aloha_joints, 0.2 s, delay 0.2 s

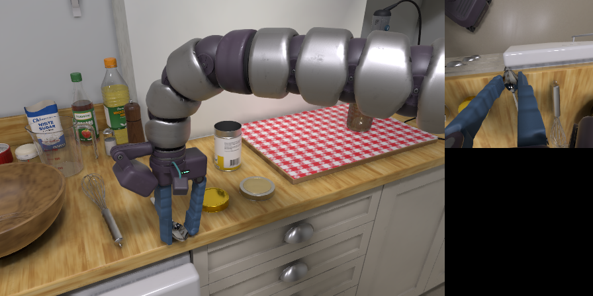R joints 3 26 2 4 3 28 33, 756 -51 17, 6 5 -100, 64 76 8, 38. Torso joints 236. Camera 467 406 493, 31 -83 -46, -94 -34 -1
[0.050, 0.454, 0.033, 0.062, 0.045, 0.492, 0.579, 0.33, 0.236]

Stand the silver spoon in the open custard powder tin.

[0.052, 0.447, 0.032, 0.048, 0.044, 0.520, 0.585, 0.25, 0.237]
